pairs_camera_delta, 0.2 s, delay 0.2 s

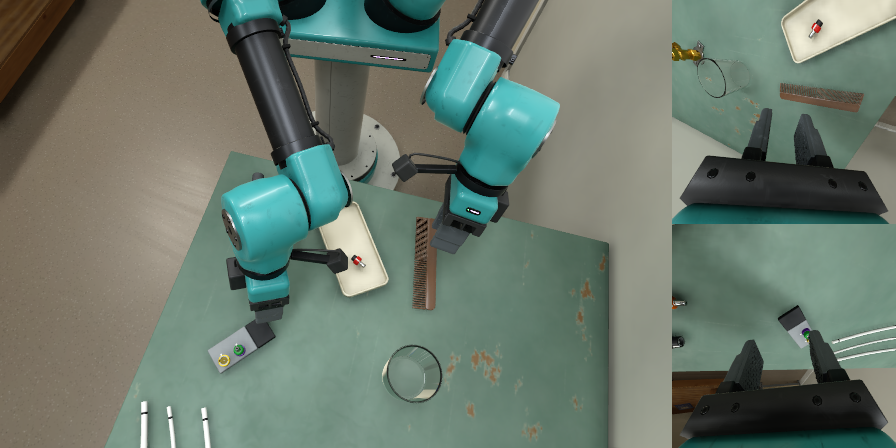R -107 106 647, -11 60 79, 26 79 -56, 58. L 162 14 632, -24 70 67, 23 -63 74, 30. Camera 1588, 3 -40 -92

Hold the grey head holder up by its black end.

R: position x=-1 y=+40 z=+24 rotation rx=+4.0 ry=-23.8 rz=-8.0 | L: position x=-2 y=+25 z=+17 rotation rx=-1.7 ry=+22.7 rz=+10.0
